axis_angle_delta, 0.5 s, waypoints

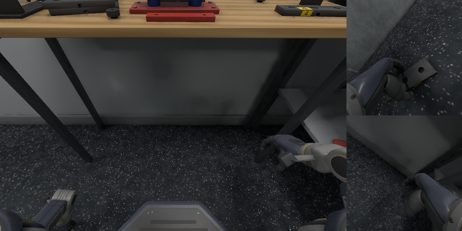R 341 -331 406, 0 1 -100, 100 0 0, 63, tips 16 7 125, 24 86 126, 6 86 126, -10 40 66, -22 39 59. L 159 486 14, 0 0 -100, 93 -38 0, 68, tips 15 -5 124, 23 -88 125, 6 -88 125, -10 -40 66, -21 -39 60. Base. Head 0 48. Camera 110 0 875, 67 0 -74, 0 -100 0

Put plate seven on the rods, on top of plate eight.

right position: 0.0 0.0 0.0; gripper: 6.3; thumb: 0.0 0.0 0.0; index: 0.0 0.0 0.0; middle: 0.0 0.0 0.0; ring: 0.0 0.0 0.0; little: 0.0 0.0 0.0
left position: 0.0 -0.1 -0.1; gripper: 5.0; thumb: 0.0 -1.1 0.0; index: 0.0 1.0 0.0; middle: 0.0 1.0 0.0; ring: 0.0 0.0 0.0; little: 0.0 0.0 0.0
base: 0.0 0.0 0.0
head: 0.1 0.0
